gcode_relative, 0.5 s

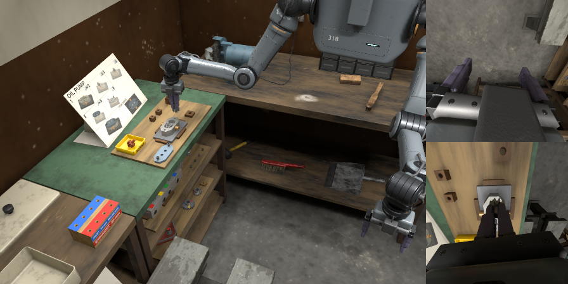R 257 -700 137, -1 0 -100, -29 96 0, 11. L 579 276 162, 0 0 -100, 0 -100 0, 94. Base. Camera 1337 219 1044, -65 -43 -63, -52 85 -5

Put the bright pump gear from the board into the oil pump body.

T1 G91 G1 X34.3 Y-1.9 Z-32.3 A0.3 B0.0 C2.2 S0.0
